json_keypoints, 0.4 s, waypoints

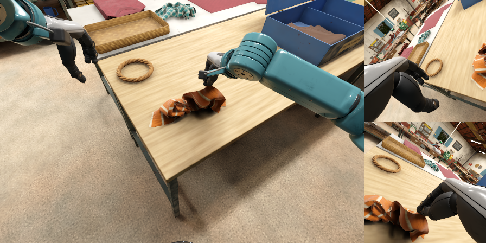R 593 -79 154, 16 15 -98, 98 8 17, 0, tips 11 48 122, 21 46 124, 3 49 126. L 518 227 262, 8 0 -100, -99 6 -8, 50, tips 15 -14 124, 21 -79 125, 4 -79 125. Base. Head 0 52. Camera 158 0 516, 61 0 -79, 0 -100 0
{"right": {"points": [574.2, -97.8, 270.8, 583.7, -80.2, 152.1, 603.3, -78.7, 155.6], "thumb": [11.2, 47.9, 122.4], "index": [21.5, 45.7, 124.1], "middle": [3.0, 49.4, 126.2]}, "left": {"points": [508.4, 227.1, 381.4, 483.6, 229.3, 258.9, 553.1, 224.8, 264.7], "thumb": [15.5, -14.3, 124.0], "index": [21.3, -79.1, 125.2], "middle": [3.7, -79.3, 124.9]}, "base": [0.0, 0.0, 0.000], "head": [0.000, 0.909]}

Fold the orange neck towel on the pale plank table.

{"right": {"points": [593.9, -130.5, 295.9, 599.9, -111.9, 177.0, 619.4, -106.8, 180.6], "thumb": [20.6, 82.7, 100.8], "index": [17.3, 20.9, 108.5], "middle": [5.0, 33.0, 116.2]}, "left": {"points": [508.2, 227.1, 381.2, 483.4, 229.3, 258.7, 553.1, 224.2, 264.6], "thumb": [15.6, -14.0, 124.0], "index": [21.4, -79.3, 124.7], "middle": [3.7, -79.1, 124.8]}, "base": [0.2, -0.4, 0.000]}
